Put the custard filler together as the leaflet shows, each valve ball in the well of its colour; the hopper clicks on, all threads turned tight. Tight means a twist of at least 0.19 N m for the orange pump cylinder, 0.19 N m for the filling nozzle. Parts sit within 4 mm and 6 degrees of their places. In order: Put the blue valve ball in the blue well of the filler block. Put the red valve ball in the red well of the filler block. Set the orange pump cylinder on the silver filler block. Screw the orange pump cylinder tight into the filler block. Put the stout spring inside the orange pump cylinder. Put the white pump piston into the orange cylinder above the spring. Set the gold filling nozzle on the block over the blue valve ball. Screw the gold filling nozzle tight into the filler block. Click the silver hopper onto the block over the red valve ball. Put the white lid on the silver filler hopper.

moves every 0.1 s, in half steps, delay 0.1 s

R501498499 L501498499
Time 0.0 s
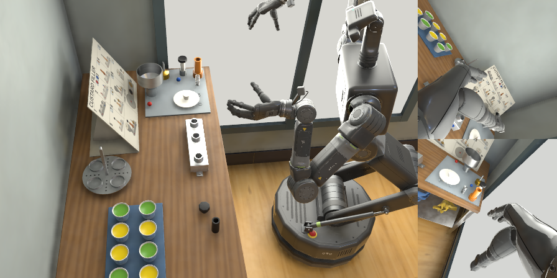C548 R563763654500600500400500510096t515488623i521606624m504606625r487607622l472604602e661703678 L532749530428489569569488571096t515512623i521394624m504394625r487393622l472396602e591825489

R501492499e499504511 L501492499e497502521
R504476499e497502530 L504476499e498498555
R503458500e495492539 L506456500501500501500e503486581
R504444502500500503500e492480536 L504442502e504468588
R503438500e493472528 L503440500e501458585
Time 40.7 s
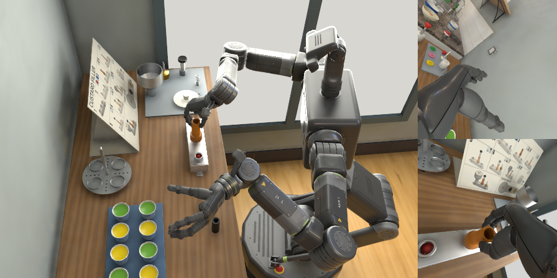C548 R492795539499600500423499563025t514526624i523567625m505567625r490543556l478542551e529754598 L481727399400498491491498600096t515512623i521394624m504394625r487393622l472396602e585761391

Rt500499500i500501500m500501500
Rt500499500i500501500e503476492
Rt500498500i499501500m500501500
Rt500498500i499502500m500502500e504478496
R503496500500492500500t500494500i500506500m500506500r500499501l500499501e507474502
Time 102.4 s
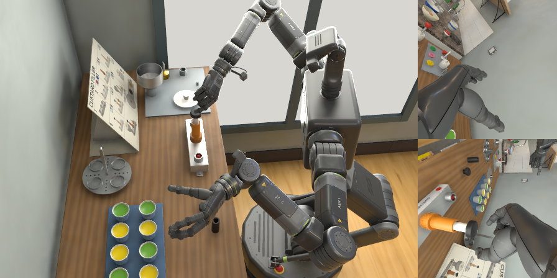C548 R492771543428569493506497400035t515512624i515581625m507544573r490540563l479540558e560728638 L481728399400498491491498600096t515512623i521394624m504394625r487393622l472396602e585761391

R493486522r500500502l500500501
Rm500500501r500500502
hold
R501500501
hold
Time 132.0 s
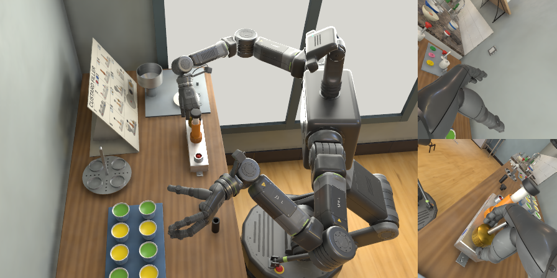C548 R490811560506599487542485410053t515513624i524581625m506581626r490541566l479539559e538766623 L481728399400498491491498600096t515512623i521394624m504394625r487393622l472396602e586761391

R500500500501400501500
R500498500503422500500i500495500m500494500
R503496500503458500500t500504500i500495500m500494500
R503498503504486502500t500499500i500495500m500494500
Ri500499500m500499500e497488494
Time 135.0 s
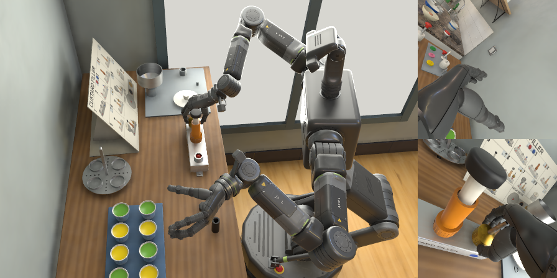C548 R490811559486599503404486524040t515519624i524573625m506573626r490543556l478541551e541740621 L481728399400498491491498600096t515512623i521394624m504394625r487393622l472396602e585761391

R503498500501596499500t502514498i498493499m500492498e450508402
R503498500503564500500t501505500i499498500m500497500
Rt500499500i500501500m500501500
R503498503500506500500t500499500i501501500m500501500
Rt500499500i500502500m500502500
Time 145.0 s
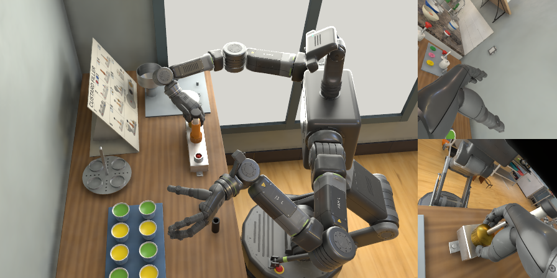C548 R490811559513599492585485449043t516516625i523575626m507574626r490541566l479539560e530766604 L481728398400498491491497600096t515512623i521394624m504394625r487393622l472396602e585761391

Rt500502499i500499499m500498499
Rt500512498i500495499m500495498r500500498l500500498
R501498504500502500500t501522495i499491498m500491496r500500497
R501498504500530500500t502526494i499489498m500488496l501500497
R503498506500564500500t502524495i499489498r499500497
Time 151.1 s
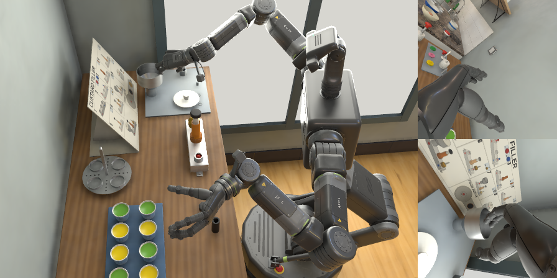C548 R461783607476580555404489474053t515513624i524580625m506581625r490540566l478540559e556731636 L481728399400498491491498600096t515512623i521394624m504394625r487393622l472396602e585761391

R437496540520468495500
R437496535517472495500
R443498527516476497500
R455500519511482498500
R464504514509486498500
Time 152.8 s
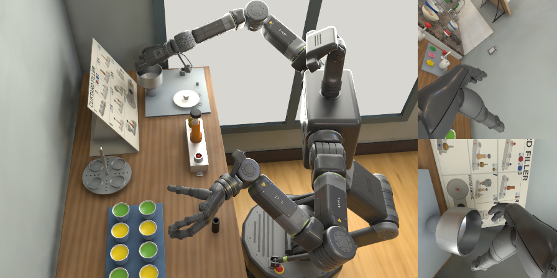C548 R443783615465572560414500450096t514475617i522619615m505614618r487570611l476551596e550735632 L481728399400498491491498600096t515512623i521394624m504394625r487393622l472396602e585761391

Rt501493493r501543489l496555484
Rm500503498r502518491l501520485
Rt501501501i500498502m500498502r501501501l502501500
R501506501t501505504i500495504m500495504r500496504l502497503
R503518503i500495504m500495504l501498502
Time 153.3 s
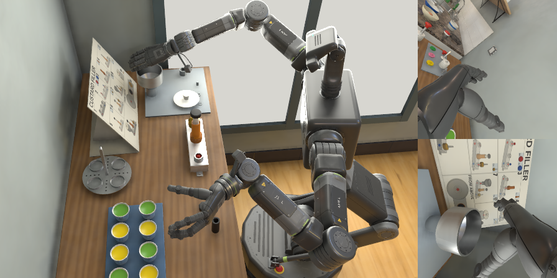C548 R443783615465572560414500450096t515464607i521629608m504629610r488629606l471620589e550735632 L481728399400498491491498600096t515512623i521394624m504394625r487393622l472396602e585761391

R503526503t500505504i500495504m500495504r500494504l501498502
R503528503t500503503i500496504m500495504r500496503e495504497
R501526501t500503503i500496504e497508500
R501526501t500503502e493510498
R503526503r500499501e494516503
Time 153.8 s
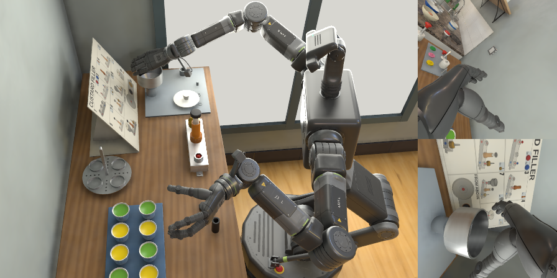C548 R443789615465572560414500450096t516470613i521622614m504622615r487622612l472617592e549737632 L481728399400498491491498600096t515512623i521394624m504394625r487393622l472396602e585761391

R503526503t500508504i500493503m500497501r500494505l500495505e496518504
R503526503t500501501i500494504m500497503r500496503l500498502e496518504
R501524501t500501501i500494504m500496504r500495504l500496504e494518503
R501514501t499500500m500496503r500494504l500495504
Rt500502502i501495503m500495503l500495504
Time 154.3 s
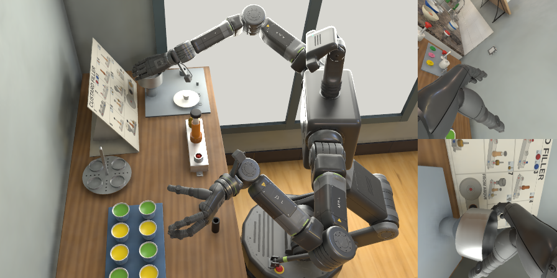C548 R443797615465572560414500450096t515475615i521615619m504618619r487617616l472613596e548742633 L481727399400498491491498600096t515512623i521394624m504394625r487393622l472396602e586761391

R503500503t500504502i501500500m500494503r500493503l500496503
Rt500504503m500495503r500493503l500495503
Rt500505503m500495503r500494502l500493505
Rm500495503r500496502
Rt500505502m500495502r500501500l500498502
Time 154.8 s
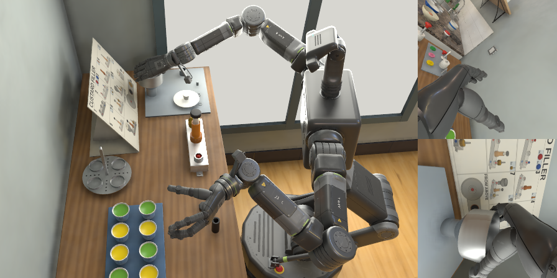C548 R443797615465572560414500450096t515480619i521614619m504610623r487607621l472604602e548742633 L481728399400498491491498600096t515512623i521394624m504394625r487393622l472396602e586761391

Rt500505503m499500500l500499501
Rt500515504i499492503m500496500r500498500l500501499
Rt500531505i499484505m500490501r500495501
Rt501544503i499478506m501483502r500493502
Rt500538502m501482502r501492502
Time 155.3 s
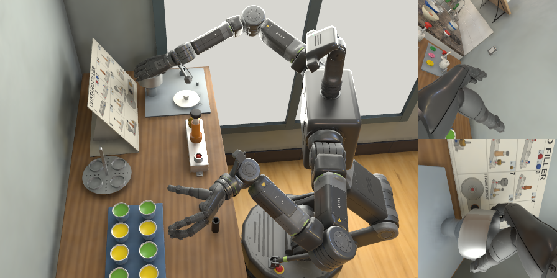C548 R443797615465572560414500450096t515490623i521610621m504610624r487608621l472603602e548742633 L481728399400498491491498600096t515512623i521394624m504394625r487393622l472396602e585761391

Rt500538501i499479505m501480502
R503492497500498500500r501491502l500500501
R504476486500496500500t500537501
R505458469500492500500
R509442447500486503500
R514434429500480503500t496536501
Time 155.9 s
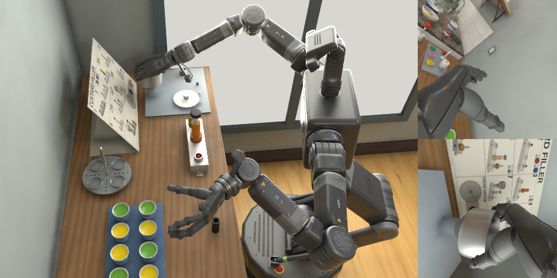C548 R443793611463572559416501446096t518492623i521611620m504611624r487608621l472604603e549739632 L481728399400498491491498600096t515512623i521394624m504394625r487393622l472396602e585761391

R520432415500478500500e504462483
R524432406500476500500t494536501i500477506e504460480
R528434402500472500500e505462482
R532438404500470500500t493535500e505468485
R536442403500470500500e506472486
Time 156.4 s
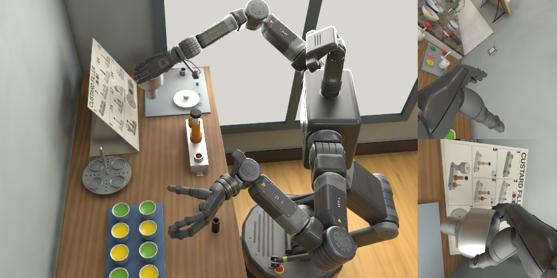C548 R448777589451572550429500430096t517492623i522612620m504611624r487609621l472604603e550730628 L481728399400498491491497600096t515512623i521394624m504394625r487393622l472396602e586761391

R541444402497470500500e502472482
R545448403497470500500e504474483
R548448403499468501500t493534501r502489503e504474483
R552454402500468500500m502478503
R556456404500470500500
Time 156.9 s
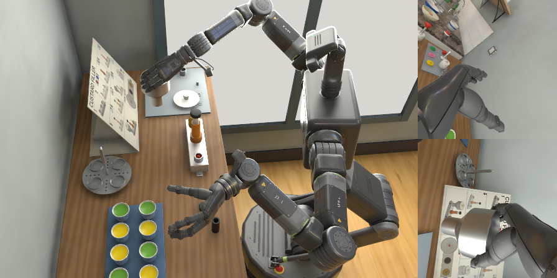C548 R457765564440572535449500414096t516492623i522612620m504612624r487609621l472604603e551724624 L481728399400498491491498600096t515512623i521394624m504394625r487393622l472396602e586761391

R560462406500472500500
R565466404500472500500t495534501r501487503e500478476
R569472406499474499500e500476473
R573482408499476499500e500478473
R576492411499480501500e499478469
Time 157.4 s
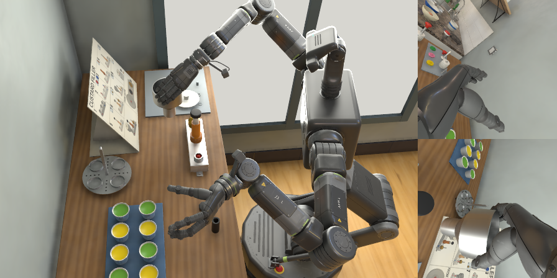C548 R472757539434572520471500404096t514492623i523611620m505612624r488609621l472604603e551719619 L481728399400498491491498600096t515512623i521394624m504394625r487393622l472396602e585761391

R578508414499486501500t496533501m500477502e496478463
R578524419500492500500e495476456
R575544430e491482454
R561562445e484494458
R546568464e479508468
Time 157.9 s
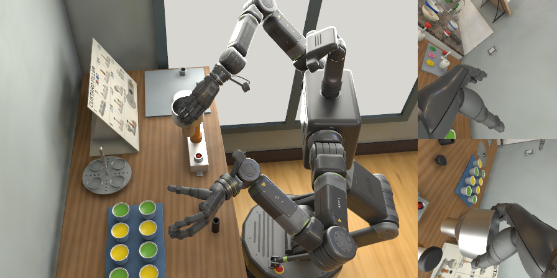C548 R491763519432572514480501402096t514492623i522611620m504611624r488609621l472604603e550714609 L481728399400498491491497600096t515512623i521394624m504394625r487393622l472396602e585761391

R528568480t497532501i498477506m501477502r500486503e474520477
R519562491e475526484
R510552496e478524490
R506538500e483520493
R503518500e490510495
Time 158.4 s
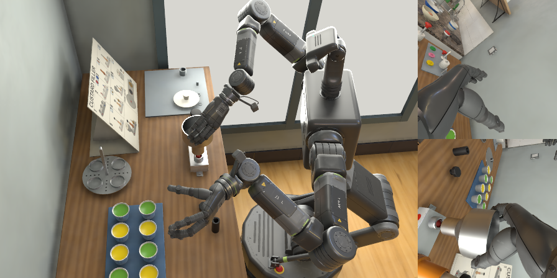C548 R496779515432572514480500402096t515491623i522612620m504611624r487609621l472604603e544720606 L481728399400498491491498600096t515512623i521394624m504394625r487393622l472396602e585761391

Re497502497
hold
hold
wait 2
R503502503499500501500
R505510503
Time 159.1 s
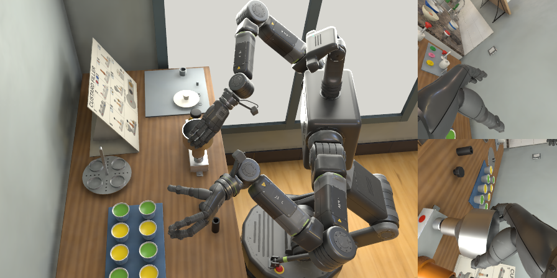C548 R496781514432572514480500402096t515491623i522612620m504611624r487609621l472604603e544720605 L481728399400498491491498600096t515512623i521394624m504394625r487393622l472396602e585761391

R505516503499500501500
R505518503t497532501i498476505r501486503
R503518503
R503520503
R501520501
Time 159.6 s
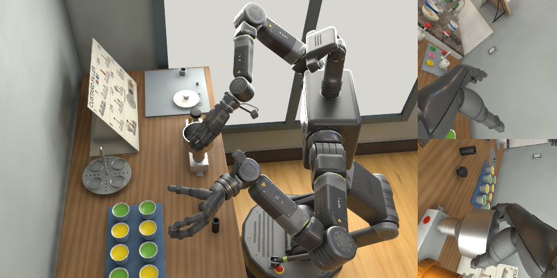C548 R496786515432572514480499402096t516491623i522611620m504611624r487609621l472604603e541724606 L481728399400498491491498600096t515512623i521394624m504394625r487393622l472396602e585761391

R501518501
R504512502m501477502r502485503
R504504502
hold
hold
R501506501t498541500i498473506m501474502r502484504
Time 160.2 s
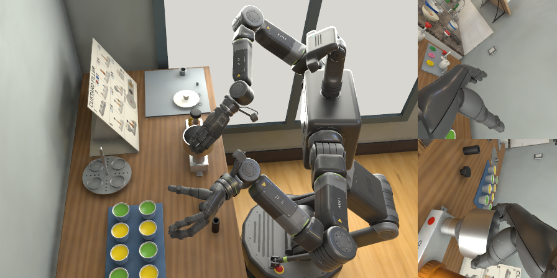C548 R497789514431571514480500402096t515491623i521611620m504611624r487609621l472604603e540726605 L481728399400498491491498600096t515512623i521394624m504394625r487393622l472396602e585761391

R501512501t500556494i498465505m501470501r502482504
R501518504t500558493i498464505m501469501r502481504
R500522503500500500500t501559493i499463505r502480504
R500524503r502479504
R500528503t506565490i500465506m501475502r501488503
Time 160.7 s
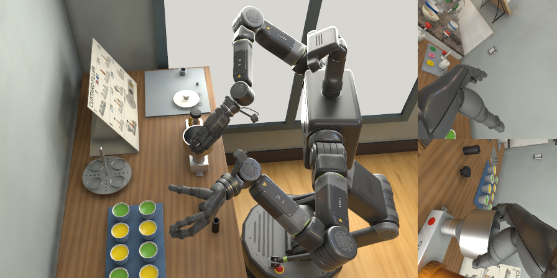C548 R497789514431571514479499402096t512492623i520611620m503611624r486609621l472604603e540727605 L482727399400498491491498600096t515512623i521394624m504394625r487393622l472396602e585761391

R498528504t506565490
R497528505
R496528504
hold
hold
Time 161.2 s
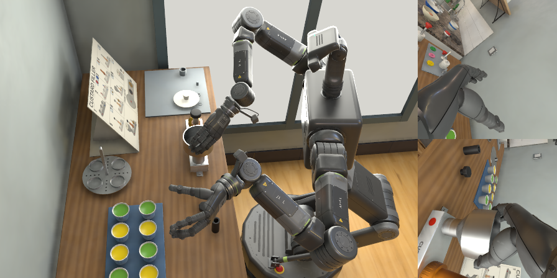C548 R497790515430571513479498402096t510493623i520612620m502612624r485611621l472604603e539728606 L482727399400498491491498600096t515512623i521394624m504394625r487393622l472396602e585761391

hold
R497514503e499498493
R497504503e503490495
R497498503e504490496
R499494501e503492497
R499492501
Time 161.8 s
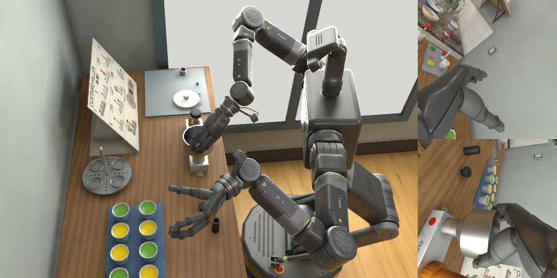C548 R497789515431571513480499402096t513493624i521612620m503612624r486610621l472604603e540726605 L482728399400498491491497600096t515512623i521394624m504394625r487393622l472396602e585761391

R499492501
Rt502564490
hold
Rt500564489r501487503
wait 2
R501496501t499534501i499482505m500487502r501494502
Rt501500500i500500501m500500501r500500501
R501498501500500500500t500499500i500501500m500501500r500501500l500501499
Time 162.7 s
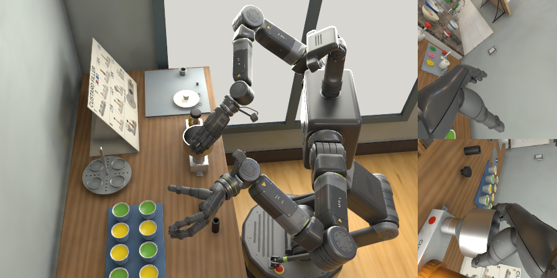C548 R497789515431571514480500402096t515493624i522614619m504614624r487611621l472604603e540726606 L481727399400498491491498600096t515512623i521394624m504394625r487393622l472396602e586761391

Rt500498500i500500499m500501499r500501499l500502499
Rt500499500i499499499m500501498r500502498l500503498
Rt500499500i499501498m500502497r500503498l500503498
Rt500493497i499510493m500507494r500507495l500508494
Rt499484492i499515489m500511491r501508493l499514488
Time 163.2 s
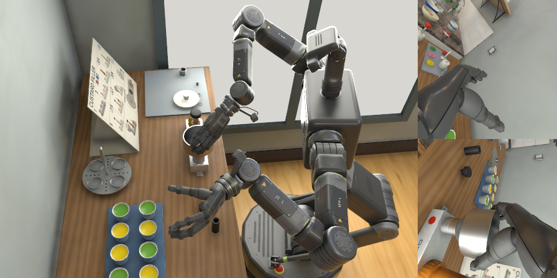C548 R497789515431571514480500402096t515487622i522617616m504617621r487615618l472606601e540726605 L481727399400498491491498600096t515512623i521394624m504394625r487393622l472396602e586761391

Rt500482489i499512492m500507494l499513490
R501494501t499490493i500504497m500501498l500505495
R501476501t500498497i500498501m500497501l500502498
R501454501499502501500t500502501i500496503
R501440504500506500500i500496503
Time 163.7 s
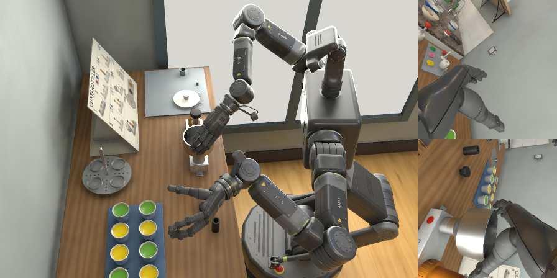C548 R497785515431571514480500402096t515472614i521626610m504622616r488621612l471617592e542723606 L481728399400498491491498600096t515512623i521394624m504394625r487393622l472396602e586761391

R500436508500510500500i500496504
R498448518500510500500i500496504e525466501
R497464527500510500500i500497503e522476510
Re512488508
R499492511
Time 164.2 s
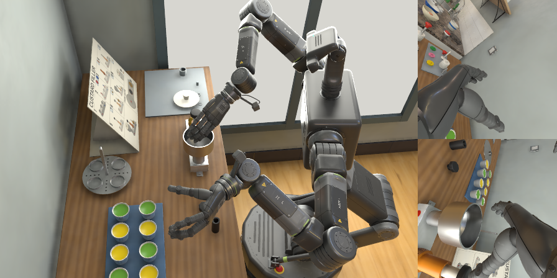C548 R496774519432571519473500404096t515473615i521621615m504621616r488621612l471618592e547716607 L481728399400498491491498600096t515512623i521394624m504394625r487393622l472396602e585761391

hold
hold
hold
Ri500499500m500498501
Rt500503502i498496503m500488503r500491504l500499501
Rt501508505i496491506m500446494r499459504l501482511
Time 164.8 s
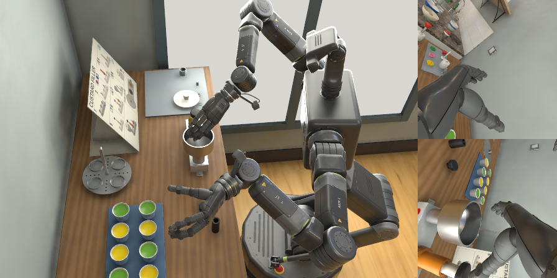C548 R496774519432571519473500404096t515473615i521620616m504618617r488620613l471617592e547716607 L481728399400498491491498600096t515512623i521394624m504394625r487393622l472396602e585761391

Rt501512508i495487508m502430473r501426480l505442509
Rt500512507i496488506m503441460r502431455l507425482
Rt500508504l506443459
Rt499504501r501490470l503475462
Rm500498493l501496482
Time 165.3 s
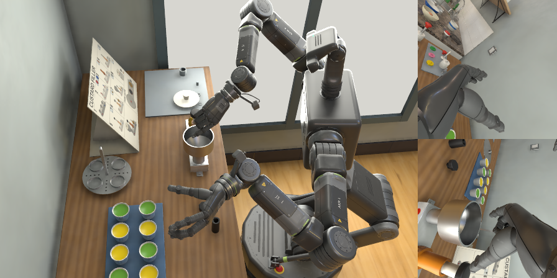C548 R496774519432571519473500404073t515487623i516606624m506545580r489540572l478539567e547716607 L481728399400498491491498600096t515512623i521394624m504394625r487393622l472396602e585761391

Rm500499495r501500495l501500496
R501492510500502500500t500505502i500489502r501500498l501501495
R497478527500506500500t500510502i500484502
R493470552499510501500t500516501i500484501r500500499
R490474576500512503500t500513500i500488500
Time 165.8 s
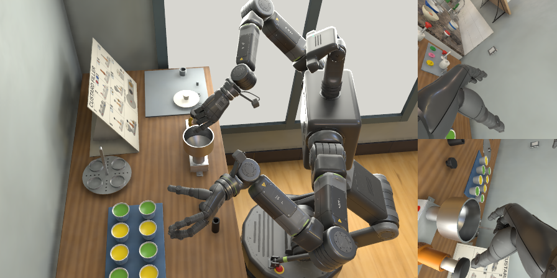C548 R495771523433571521469500405055t515497625i516591626m506544575r490540566l479539560e550715611 L481728399400498491491497600096t515512623i521394624m504394625r487393622l472396602e585761391

R486488596501516501500t500510500i500489500e534500558
R483496607500520500500t500511500i500488500e536504561
R481504611500522500500t500514500i500490500e535512563
R481510611501522501500t501517499i501487499m500500498r500500499l500500499e533518561
R483518612503522500500t500499500i500498500m500500499r499500500l500499500
